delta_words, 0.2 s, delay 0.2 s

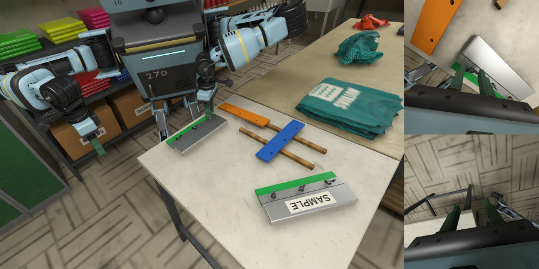R -395 444 475, 0 100 -1, -68 1 73, 55. L -23 510 701, 0 100 -1, -33 -1 -94, 31. Base. Camera 566, -7 67 74, 99 11 0

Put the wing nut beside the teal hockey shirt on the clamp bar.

R right 0 L left 4 down 6 away 2 tipaway 0 close 31 B500500500
